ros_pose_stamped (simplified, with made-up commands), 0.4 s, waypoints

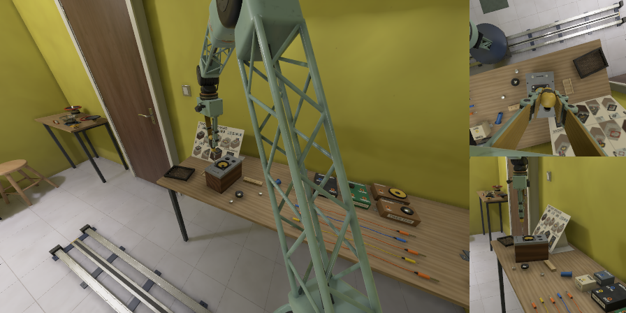R 848 -33 312, 0 0 -100, 95 30 0, 30. Base. Head -24 32. Camera 62 174 722, 77 -34 -54, -40 -92 0
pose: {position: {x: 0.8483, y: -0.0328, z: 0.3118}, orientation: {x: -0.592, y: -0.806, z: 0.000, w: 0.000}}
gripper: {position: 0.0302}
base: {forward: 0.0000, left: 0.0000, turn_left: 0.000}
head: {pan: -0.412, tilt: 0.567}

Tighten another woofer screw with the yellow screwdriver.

pose: {position: {x: 0.8492, y: -0.0333, z: 0.3076}, orientation: {x: -0.749, y: -0.663, z: 0.001, w: 0.003}}
gripper: {position: 0.0221}
base: {forward: -0.0001, left: 0.0000, turn_left: 0.000}
